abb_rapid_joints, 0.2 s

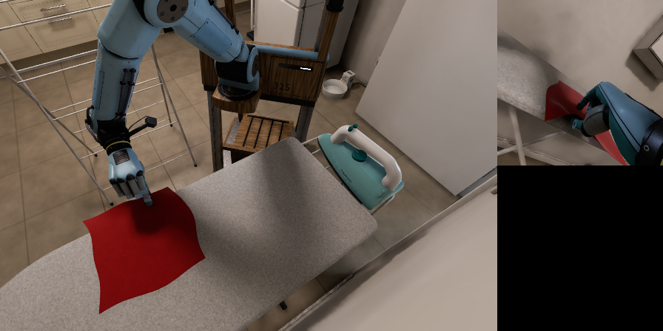R joints 5 39 -39 126 -79 -91 26, 731 -173 909, 42 39 -82, 61 55 57, 9, tips 16 30 124, 15 64 125, 6 43 74, -10 40 66, -22 39 60. Torso joints 552. Camera 972 154 1484, -57 -13 -81, -23 97 0
MoveAbsJ [5.3,39.3,-39.1,125.8,-79.1,-91.2,25.6], vmax, fine, tool0;
g_MoveTo 9.2;
Set_thumb [15.6,29.6,124.2];
Set_index [15.2,64.3,125.4];
Set_middle [6.1,43.4,74.0];
Set_ring [-9.9,40.1,66.3];
Set_little [-21.6,39.1,59.8];
Set_torso [552.3];

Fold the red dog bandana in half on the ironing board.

MoveAbsJ [5.3,39.4,-39.0,125.8,-79.0,-91.2,25.4], vmax, fine, tool0;
g_MoveTo 3.8;
Set_thumb [14.6,33.6,124.2];
Set_index [15.2,59.3,125.4];
Set_middle [6.0,42.8,74.3];
Set_ring [-9.8,40.2,66.8];
Set_little [-21.4,39.1,59.8];
